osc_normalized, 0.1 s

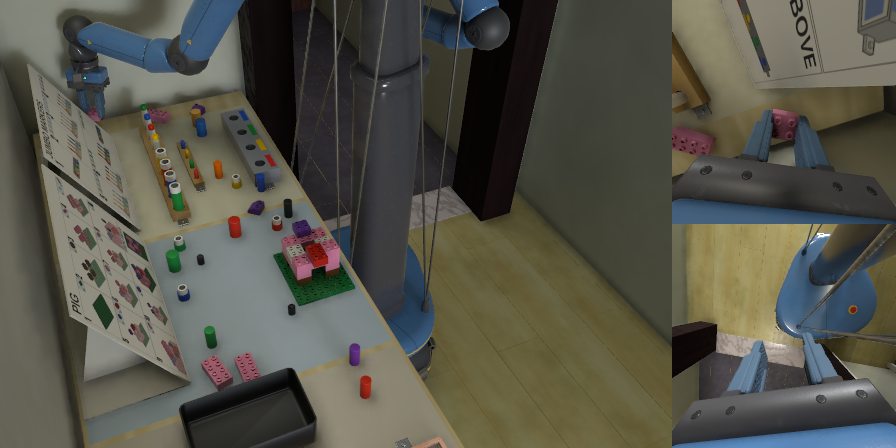R 72 -218 88, -19 -1 -98, -9 100 0, 46. L 522 475 70, -4 9 -100, 70 71 4, 30. Base. Camera -1102 949 1056, 58 -47 -67, -63 -78 0

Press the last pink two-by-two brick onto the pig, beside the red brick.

[0.000, 0.000, 0.000, 0.000, 0.000, 0.000, 0.02, -0.015, -0.044, 0.037, 0.005, -0.011, -0.102, 0.99, 0.000, 0.000, 0.000]
